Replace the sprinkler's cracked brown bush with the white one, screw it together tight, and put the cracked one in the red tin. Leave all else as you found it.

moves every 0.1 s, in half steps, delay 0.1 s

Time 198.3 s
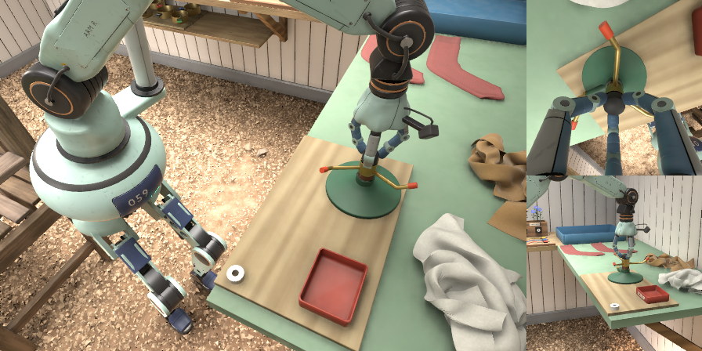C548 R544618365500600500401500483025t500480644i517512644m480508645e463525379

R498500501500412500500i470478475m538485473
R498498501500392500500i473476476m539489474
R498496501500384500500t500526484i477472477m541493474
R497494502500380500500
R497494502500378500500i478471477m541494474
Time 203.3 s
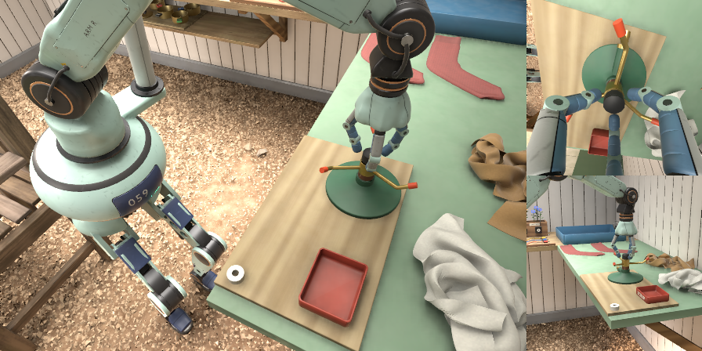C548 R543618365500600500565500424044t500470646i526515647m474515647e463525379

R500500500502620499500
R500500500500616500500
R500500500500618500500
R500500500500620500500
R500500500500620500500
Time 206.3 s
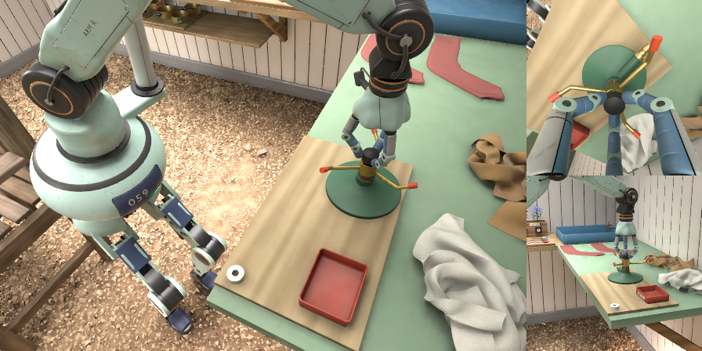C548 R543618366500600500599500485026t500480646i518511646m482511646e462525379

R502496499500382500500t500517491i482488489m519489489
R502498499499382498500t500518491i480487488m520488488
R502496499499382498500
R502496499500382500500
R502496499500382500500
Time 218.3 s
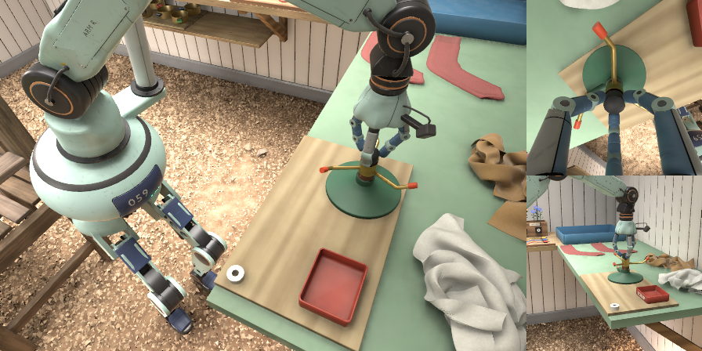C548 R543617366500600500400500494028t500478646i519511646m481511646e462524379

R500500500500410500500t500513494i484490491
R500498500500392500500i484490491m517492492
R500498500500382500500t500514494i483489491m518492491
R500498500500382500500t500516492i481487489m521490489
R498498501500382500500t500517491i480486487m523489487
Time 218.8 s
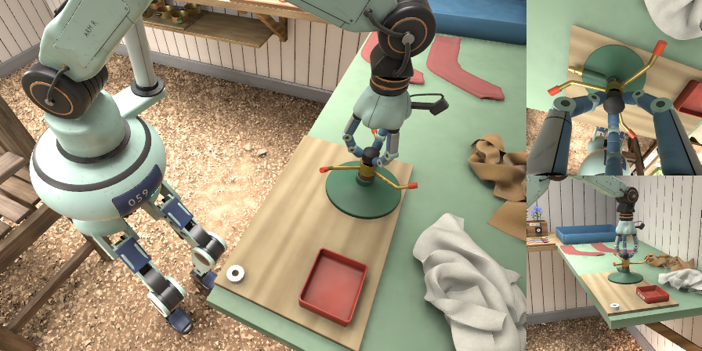C548 R543617366499600500445500416026t500479646i518511646m481509645e462525379

R498498501502382499500
R500498500502380499500
R500498500500380500500
R500498500500382500500
R500498500500380500500
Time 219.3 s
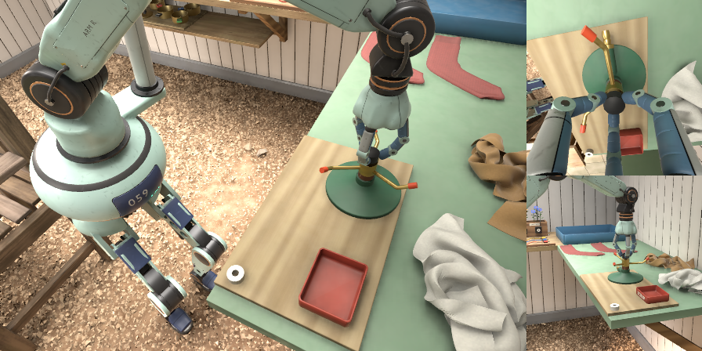C548 R543617366500600500551500414025t500479645i518511646m482510645e462524379

R500498500500382500500
R498498501500382500500
R498498501500380500500
R500498500500380500500
R500498500501382502500t500516492i480485487
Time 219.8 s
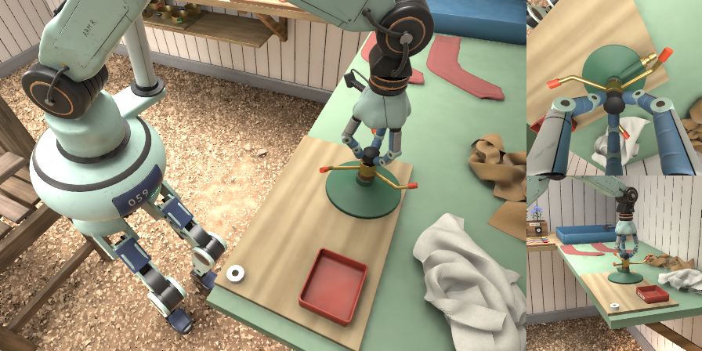C548 R543617366500600500600500507025t500479645i518511646m482510645e462524380

R500498500501380502500
R498498501500380500500
R498498501499382498500
R498498501500380500500
R500498500498380501500
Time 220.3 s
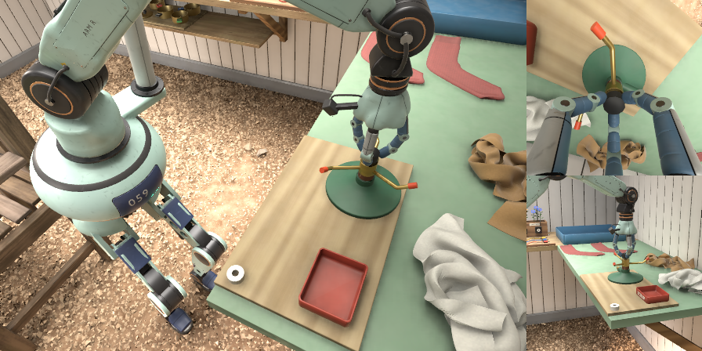C548 R543617366500600500538500593025t500479645i518510646m482509645e462524379

R500498500498380501500
R498498501500380500500
R500498500500382500500
R499498498500384500500t500513494i485489491m517492491
R500498500500402500500t500504499i494496498m506497498
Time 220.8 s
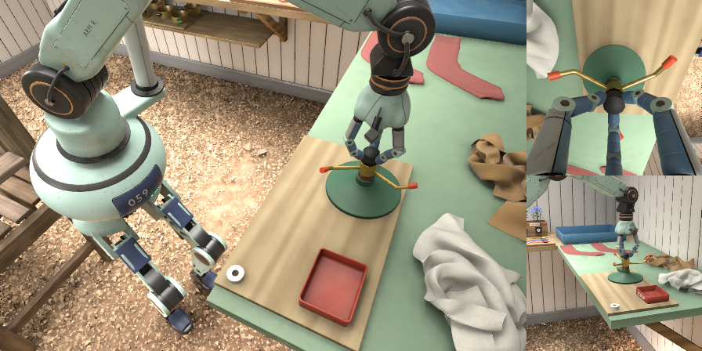C548 R543617366500600500433500574025t500479645i518510646m482509645e462524379

R500498500500422500500t500499500i501501500m499500500
R500498500500454500500t500497500i502501500m497502500
R500500500500484500500t500495500i504502500m496503500
Rt500493500i507503500m494505500
Ri506503500
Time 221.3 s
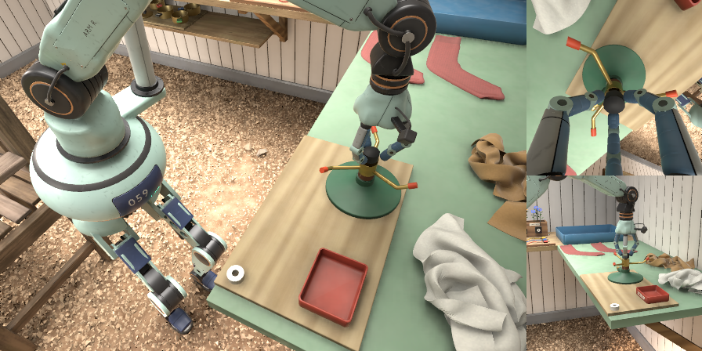C548 R543617366500600500406500535034t500474646i521512646m478511646e462524379

hold
R500500500500506500500m499501501
R500500500500532500500m499501501
R500500500500562500500
R500500500500588500500
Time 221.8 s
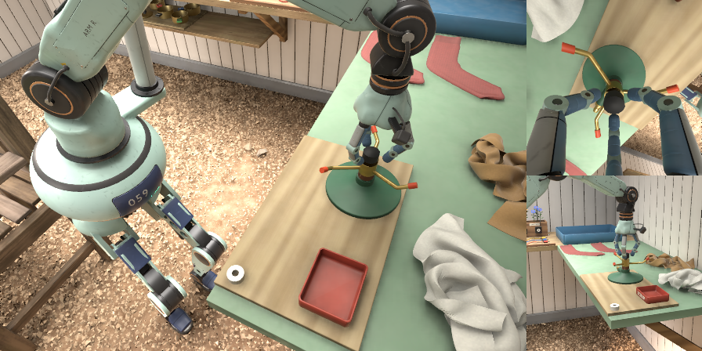C548 R543617366500600500413500550045t500470646i526515646m474515647e462524379

R500500500500606500500
R500500500500610500500
R500500500500612500500
R500500500500610500500
R500500500500612500500
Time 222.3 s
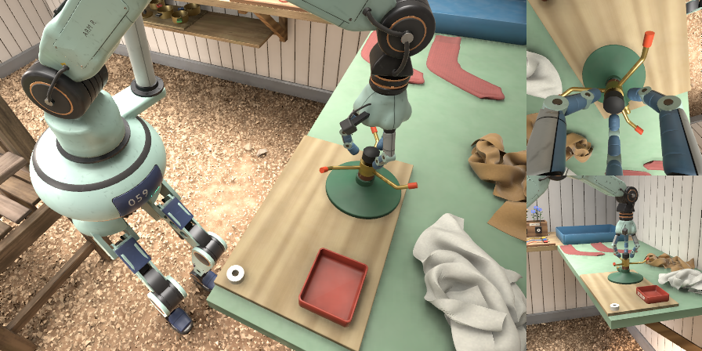C548 R543617366500600500494500600045t500470646i526515646m473515647e462524379

R500500500500614500500
R500500500500612500500
R500500500500612500500
R500500500500610500500t500505501i496498501m505498500
R500500500500598500500t500510501i491495501
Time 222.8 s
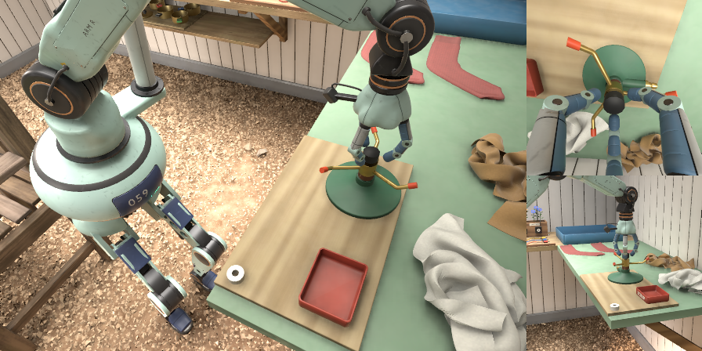C548 R543617366500600500584500555045t500470646i526515646m474515647e462524380

R500500500500576500500t500504500i494497500m505497500
R500500500501544502500t500505500i494497500m504497500
R500500500501516502500m504497500
Rt500506498i494496497m505497497
Rt500510495i487492493m512493494
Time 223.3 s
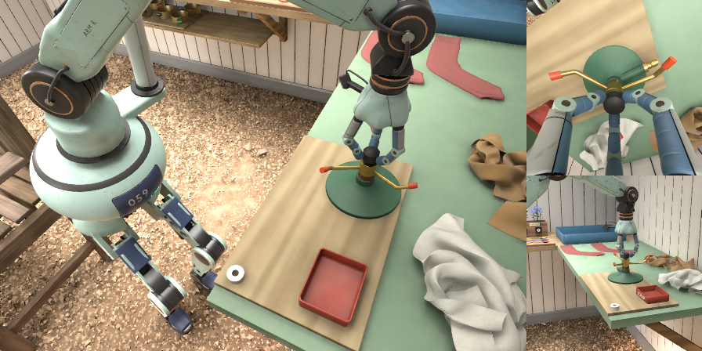C548 R543617366499600500599501511029t500478647i519511647m480512647e462524379

R500500500499494498500t500512494i484491491m514492492
R500498500499468498500t500513494i483490491m515491492
R500496500500438500500t500514494i482490491m516491492
R502496499500412500500i482489490m517491491
R502496499500396500500
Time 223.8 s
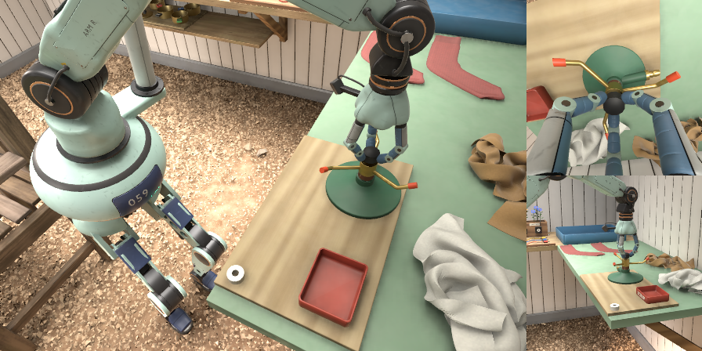C548 R543617366500600500591500542026t500479646i517510646m481510646e462524380

R500494500500390500500t500516493i481488489m519491490
R500494500500388500500t500518491i479487487m521490488
R502494499500388500500i478487486m522489488
R500494500500386500500
R500494500500386500500
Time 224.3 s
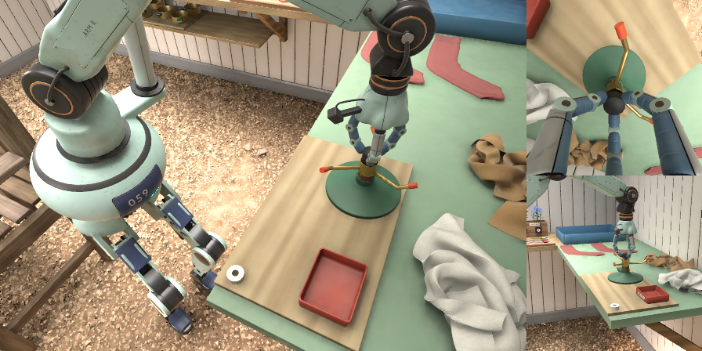C548 R543617366500600500510500599025t500480646i517510646m481510645e462524379

R500494500500388500500
R501494502502390499500
R501494502502390499500
R500492500500402500500
R498492501500422500500
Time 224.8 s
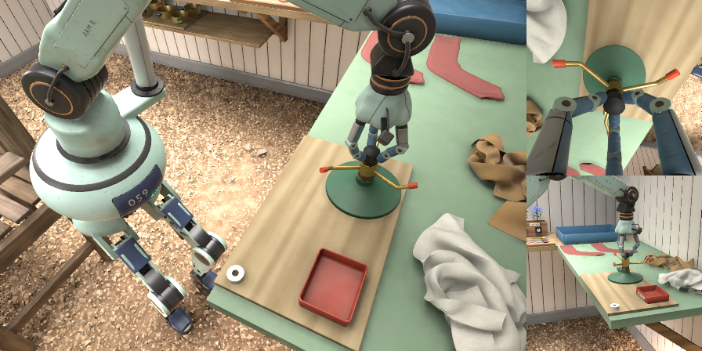C548 R543616366500600500420500560025t500480646i517510646m481511645e462524379

R498498501500456500500
hold
R500500500
hold
R498498501500502500500
R495488504500510500500
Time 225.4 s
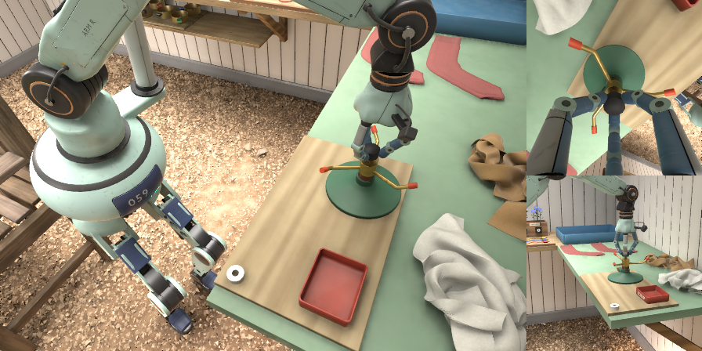C548 R543615366500600500407500536025t500480646i517510646m481511645e462524380

R487482510500526500500
R468496527500560500500
R449518545500592500500
R438542554500606500500
R435556553500610500500
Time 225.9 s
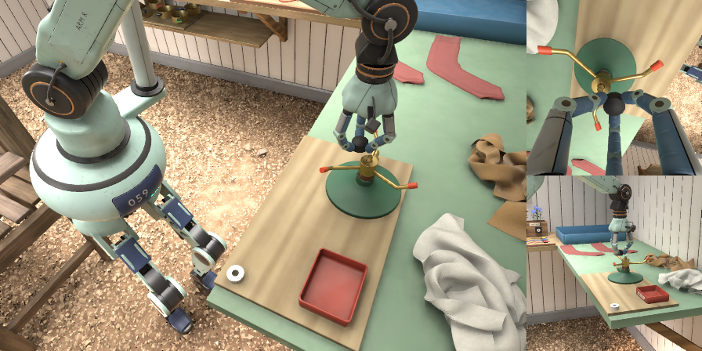C548 R537615372500600500430500571025t500480646i517510646m482511645e457518382

R437568552501610502500
R446572545501602502500
R463572531501572502500
R481566518500536500500
R493552508500514500500
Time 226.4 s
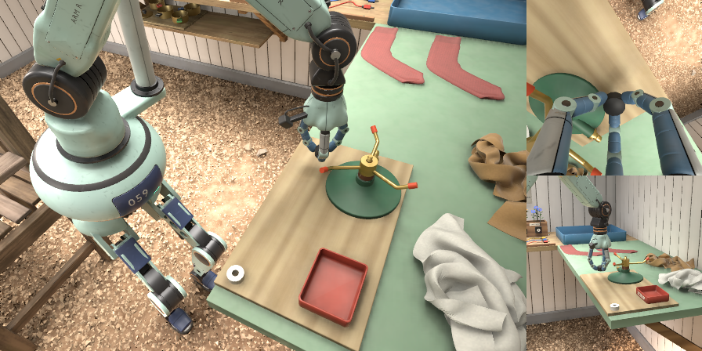C548 R522633384500600500513500599025t500480646i517510646m482511645e454515385

R498532501500504500500
R500514500
R500504500
hold
hold
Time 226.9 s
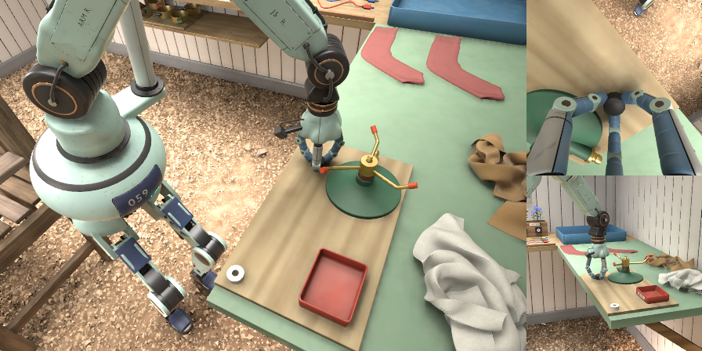C548 R521641385500600500520500598025t500480646i517510646m482511645e457518386

Rt500509496i488493494m511494495
R500498500t500501500i499500500m501500500
Rt500498500i502501500m498501500
Rt500496500i503502500m497502500
Rt500492500i507504500m494503500
Rt500492500i507504500m493504500
Rm496502500
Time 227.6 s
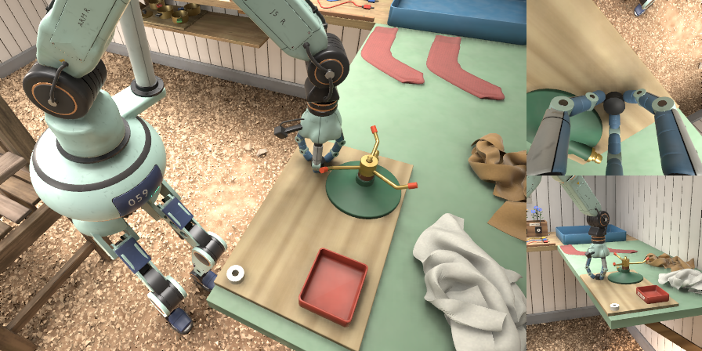C548 R521641385500600500520500598034t500475646i521512646m478513646e457518386

hold
R500498500
R500496500
R500486500
R500468500
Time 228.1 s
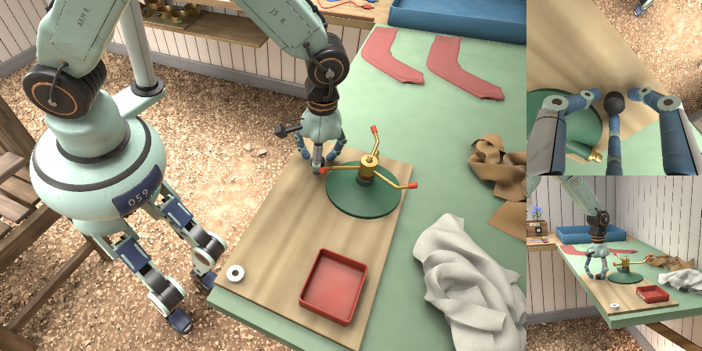C548 R521640385500600500520500598045t500469646i526515646m474515646e457518386

R505446493500504500500
R516422485500508500500
R535416470500514500500
R554428455500520500500
R568444441501524502500
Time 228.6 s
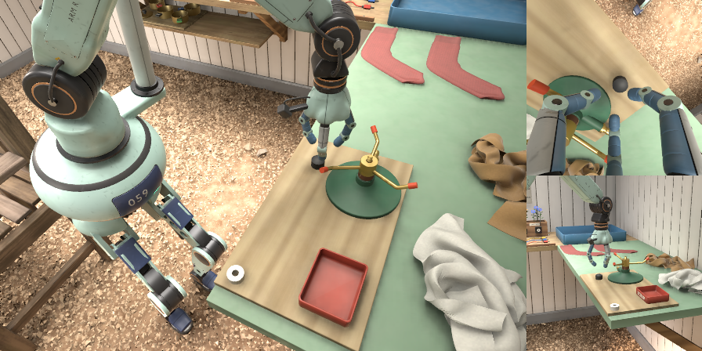C548 R524624382500600500526500597045t500469646i527515646m474515646e452513385

R575458436501524502500
R565472444500522500500
R551484458499520498500
R530492474499512498500
R513498490
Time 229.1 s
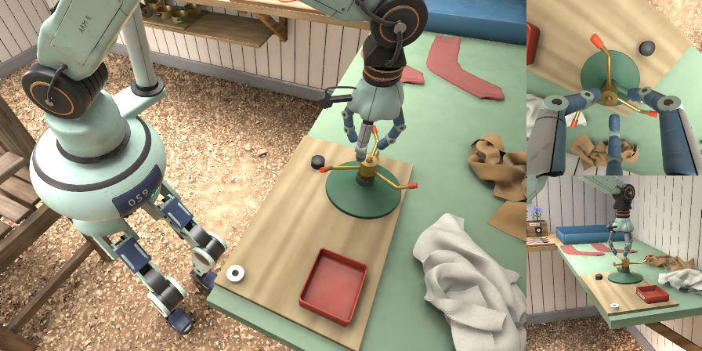C548 R542614367500600500545500589045t500469646i527515646m474515646e460522380

hold
hold
R500500500500502500500
hold
hold
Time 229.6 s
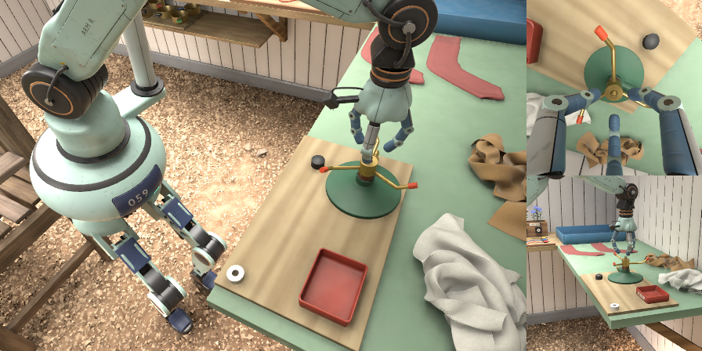C548 R543613366500600500547500588045t500469646i527515646m474515646e461523380

R500516500
R502532499
R502542499
R500544500
R500534500
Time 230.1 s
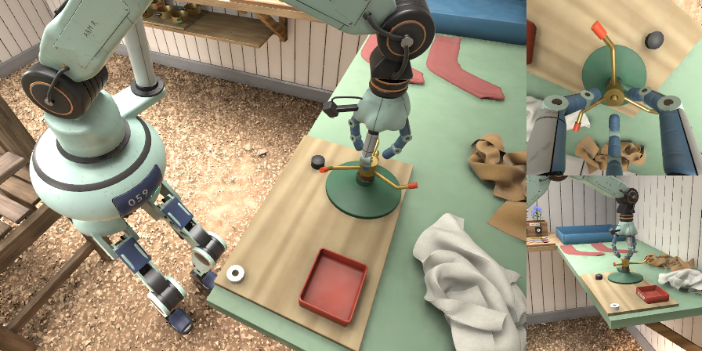C548 R543619366500600500548500588045t500469646i527515646m474515646e463525379

R500520500t500505500i495497500m504497500
R500510500t500511500i490494500m509494500
R500504500t500508500i493496500m506496500
Rt500504499i493496498m507496498
Rt500511494i484491491m515491492
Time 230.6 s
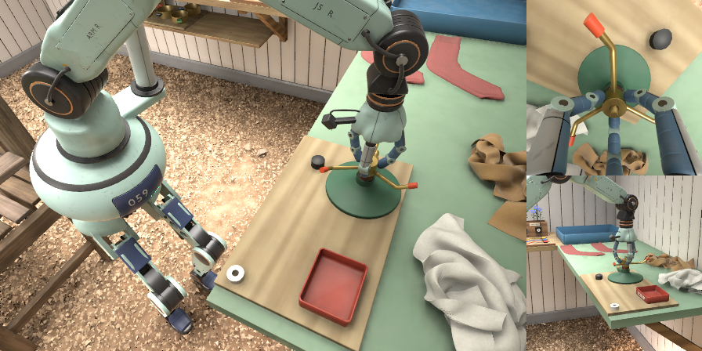C548 R543625366500600500548500588031t500477646i521512647m479512646e464527379

Rt500519490i475486484m524486485
R500500500t500519491i475486485m524487486
R500496500t500513495i483490491m517491492
R500480500t500512495i484490492m515491492
R500464500
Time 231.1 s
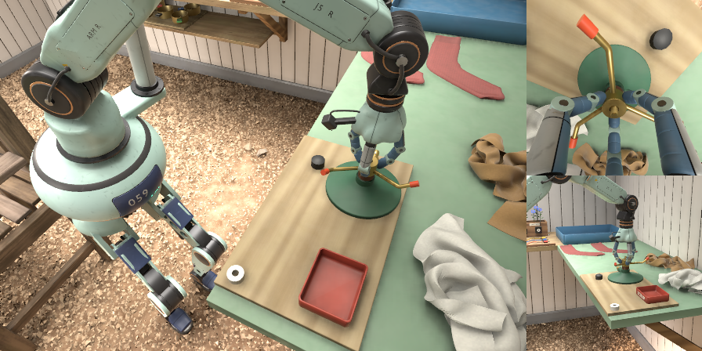C548 R543625366500600500548500588028t500478645i519511645m481511645e464527379

R500452500
R497446500500498500500t500513494i482490490m517490491
R489450493500496500500t500515493i479489489m519489490
R472466484500494500500t500518491i477487486m521487487
R446492466500488500500i476487486m522487487
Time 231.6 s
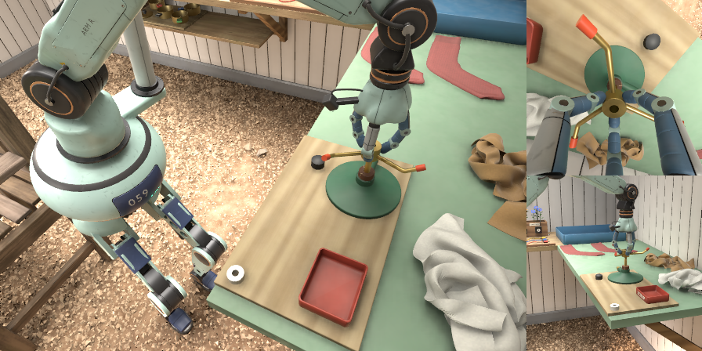C548 R543613365500600500546500589028t500478645i519511646m481511645e461523379

R425518452500482500500
R414538445498480501500
R414552445498480501500
R422568452501480502500
R435576459501482502500
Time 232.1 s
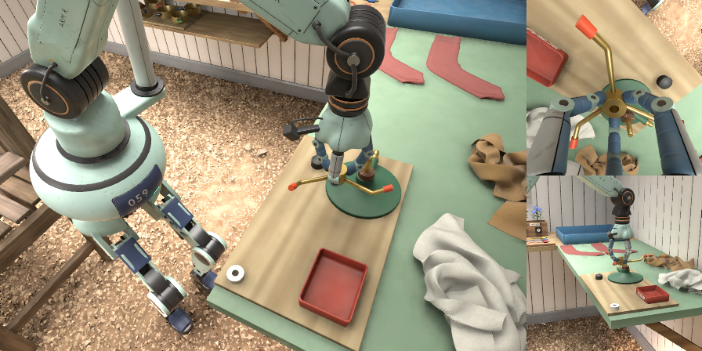C548 R523619353500600500532500595027t500478645i519511646m482511645e450514375

R461578477498490501500
R485572491498496501500
R496552498
R499528498
R500510500
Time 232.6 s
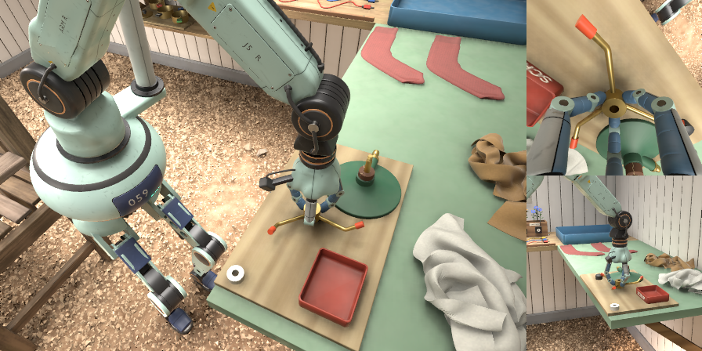C548 R514638347499600500524500597027t500478645i519511646m482511645e452518370

Rm522486486
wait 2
Rt500509496i487493494m511492494
Rt500501500i499500500m501500500
Rt500498500i502501500m498501500
Rt500496500i503502500m497502500
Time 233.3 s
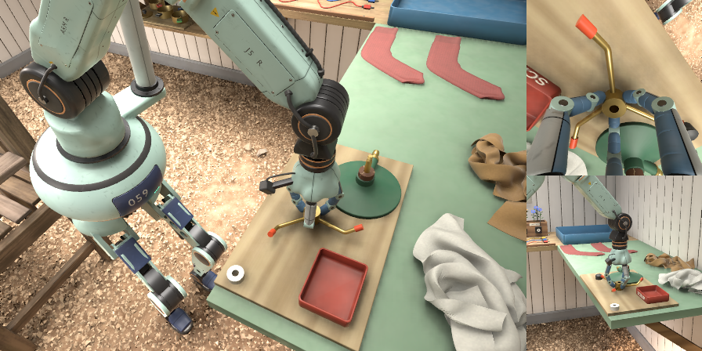C548 R514639347500600500524500597030t500477646i520511646m480511646e453518370

Rt500496500i503502500m497502500
hold
Rt500498500i503502500m497502500
Rt500498500m497502500
R500498500t500498501m497501501
R500496500t500498501i502501501m498501501
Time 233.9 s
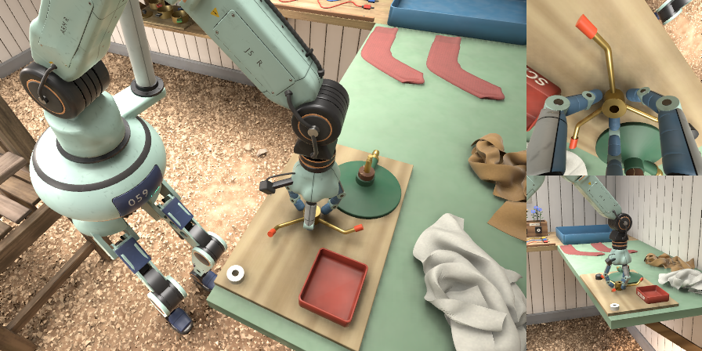C548 R513639347499600500524500597041t500472646i525514646m476514646e453518370

R500484500
R500464500
R508438507500498500500
R526414517500496500500
R550410532500494500500
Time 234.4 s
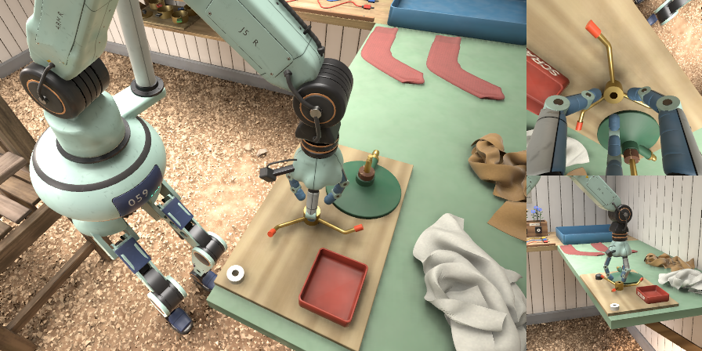C548 R515629348500600500523500597044t500470646i527515647m474515646e450515372

R571424546500490500500
R589446555500488500500
R594466558500488500500
R585482553502488499500
R565500541502490499500
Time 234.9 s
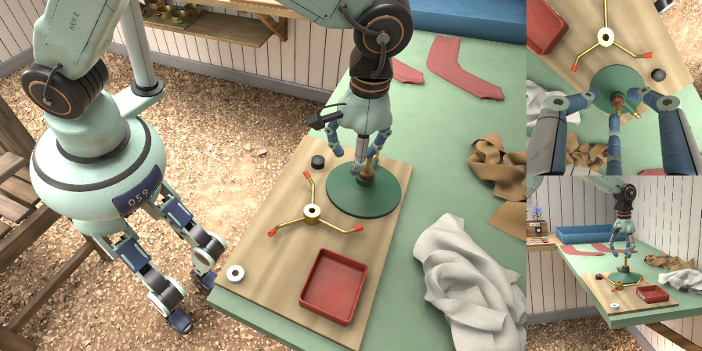C548 R536613361500600499513501599044t500470646i527515647m474515646e455518378

R539508523502494499500
R515506509
hold
hold
hold
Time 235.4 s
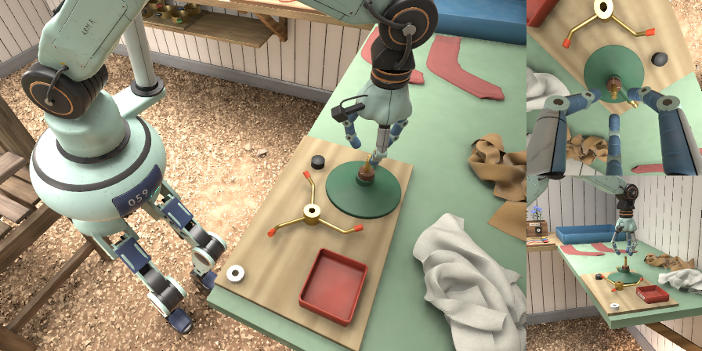C548 R543614366500600500510500600044t500470646i527515647m474515646e462524380

hold
R500522500
R500544500
R502560499
R502562499
R500546500
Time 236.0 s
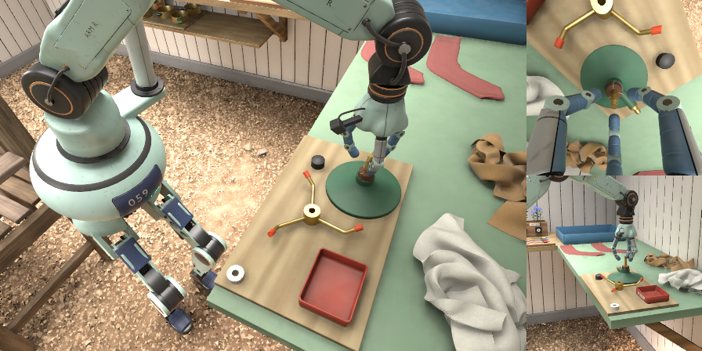C548 R543622366500600500510500600044t500470646i527515647m474515646e464526379

R500526500t500506500i494497500m505497500
R500512500t500501500i497499499m502499500
Rt500506498i491495497m508496497
Rt500505500i495497500m504498500
R500500500t500504501i497498501
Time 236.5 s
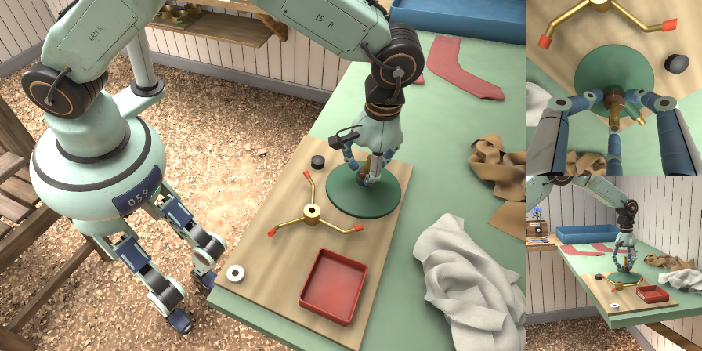C548 R543629366500600500510500600036t500474646i522513646m478513646e466529379

Rt500503501i502501501m501499501
Rt500501500i499500500
R500496500t500505498i492496497m506496498
R500478500t500509496i486492494m512493495
R500458500t500510495i486492493m513492493
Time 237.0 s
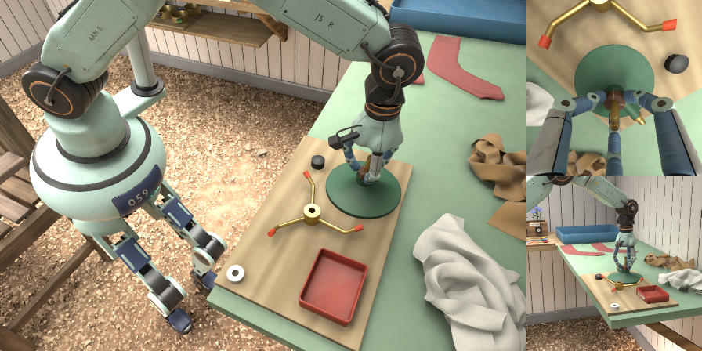C548 R543629366500600500510500600028t500478647i519511647m481511646e465528379

R500442500t500510495
R499436498m513493493
R496444488t500510496
R491458472498498501500i486492493
R478484436498496501500t500511496
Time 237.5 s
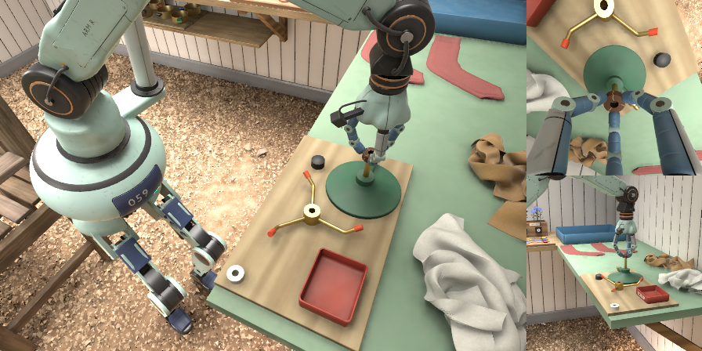C548 R543615365500600500510500600026t500479646i518510646m482511646e461524379

R468506403500494500500m513492493
R461520386500492500500t500511495i485492492m514492493
R461528383500490500500
R461532386500492500500
R461534386500492500500
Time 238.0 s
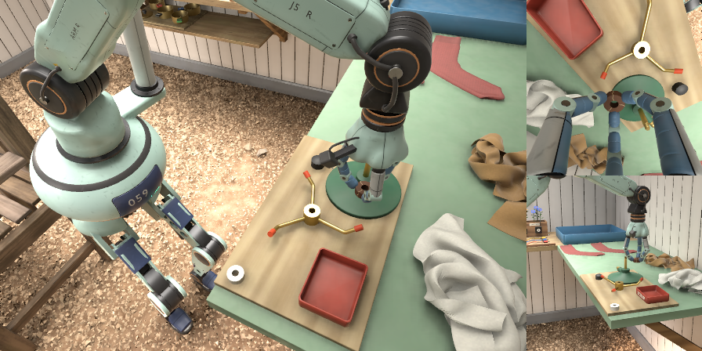C548 R534616340500600500503500600026t500479646i518510646m482510645e458523369

R461536386498492501500
R464536389498492501500
R469530412500494500500
R479520440499496498500
R490510467
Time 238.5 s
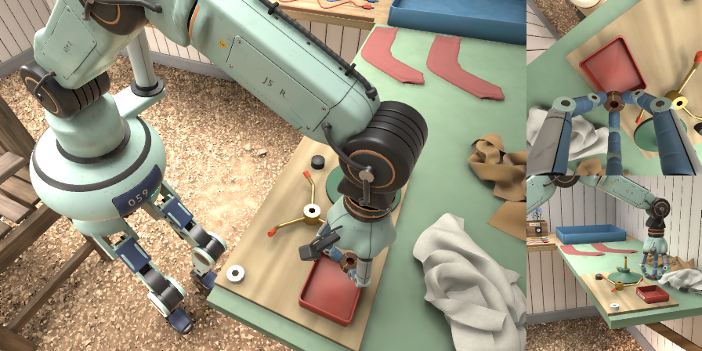C548 R524625311500600501496499600026t500479646i518510646m482510645e457530355

hold
hold
hold
hold
R496516511
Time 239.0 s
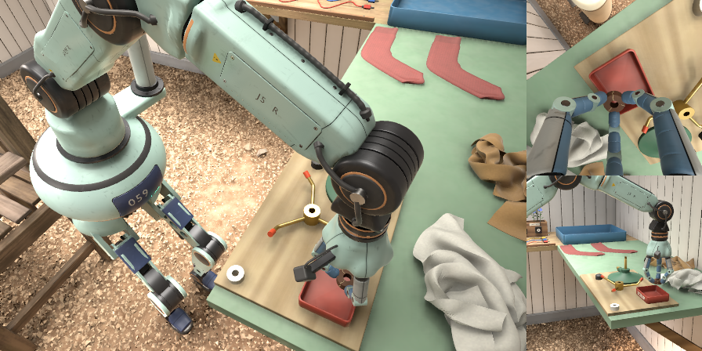C548 R523627307500600500496500600026t500479646i518510646m482510645e456532353

R494534518
R497548512
R498554504
R500546500
R500528500
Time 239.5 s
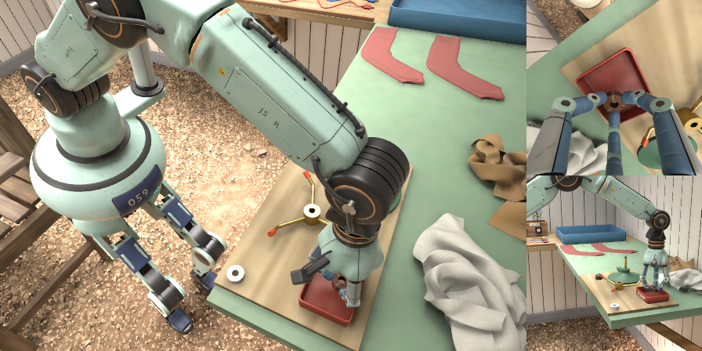C548 R522636309500600500495500600026t500479646i518510646m482510645e458533353

R500512500
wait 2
Rt500506498i493496497m507496497
Rt500499500i499500500m501500500
R500498500t500498500i502501500m498501500
Rt500496500i503502500m497502500
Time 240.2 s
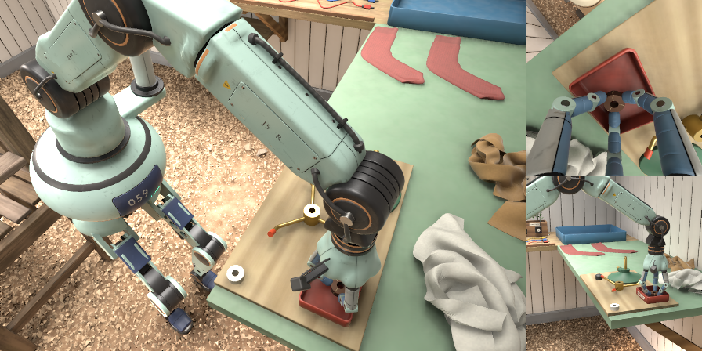C548 R522640309500600500496500600028t500478646i519511646m481511646e459535353

Rt500493500i507504500m494504500
Rm494504500
hold
Rt500498500
hold
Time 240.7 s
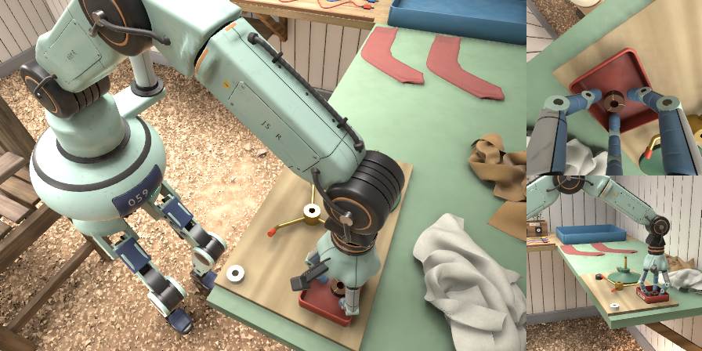C548 R522640309500600500496500600044t500470646i526515646m474515646e459535353

R500498500
R500486500
R500466500
R488454501
R467448506
R439456510
